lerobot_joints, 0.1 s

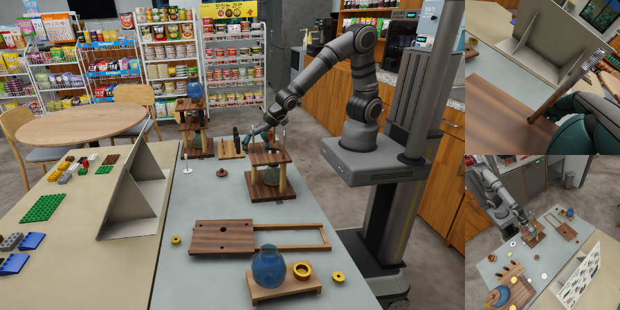R joints -21 8 -15 125 -15 10 37, 492 61 153, 4 16 -99, 98 -21 0, 62, tips 13 2 104, 18 75 105, 3 79 105. Torso joints 506. Base. Camera 650 969 615, -6 -89 -46, -99 10 -5
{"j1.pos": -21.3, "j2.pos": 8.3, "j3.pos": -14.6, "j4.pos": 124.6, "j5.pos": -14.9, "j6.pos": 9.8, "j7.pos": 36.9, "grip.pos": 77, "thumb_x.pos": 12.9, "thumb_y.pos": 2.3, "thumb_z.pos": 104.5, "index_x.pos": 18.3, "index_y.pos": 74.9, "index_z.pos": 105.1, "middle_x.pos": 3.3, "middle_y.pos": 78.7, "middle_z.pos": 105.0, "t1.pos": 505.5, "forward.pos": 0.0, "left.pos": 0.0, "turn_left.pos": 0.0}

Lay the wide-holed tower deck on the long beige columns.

{"j1.pos": -21.1, "j2.pos": 9.3, "j3.pos": -14.5, "j4.pos": 124.6, "j5.pos": -14.6, "j6.pos": 9.2, "j7.pos": 36.9, "grip.pos": 59, "thumb_x.pos": 14.4, "thumb_y.pos": 34.5, "thumb_z.pos": 100.4, "index_x.pos": 16.7, "index_y.pos": 55.1, "index_z.pos": 104.2, "middle_x.pos": 3.1, "middle_y.pos": 69.2, "middle_z.pos": 104.9, "t1.pos": 505.2, "forward.pos": 0.0, "left.pos": 0.0, "turn_left.pos": 0.0}
